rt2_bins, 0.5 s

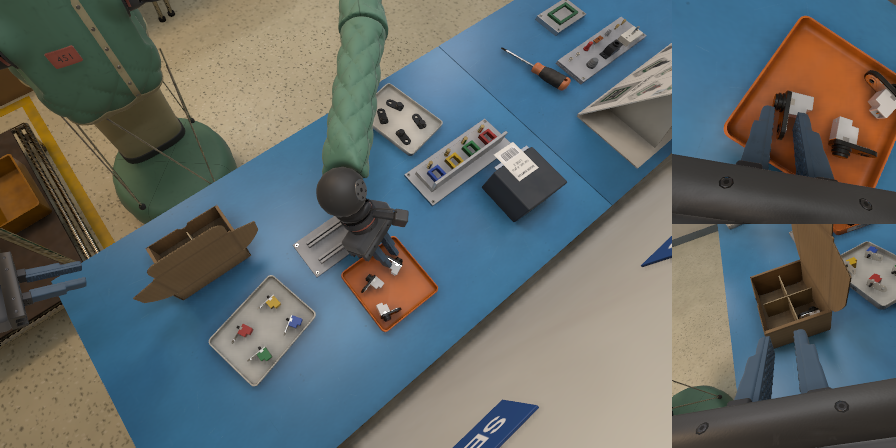R 727 -215 1053, 15 85 -50, 99 -17 0, 20. L 1006 270 927, 57 21 -79, 35 -94 0, 20. Base. Camera 1102 27 1692, -27 24 -93, 61 79 3

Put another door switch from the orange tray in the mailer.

0 128 128 128 128 128 128 208 128 128 129 128 128 128 255 128 128 128
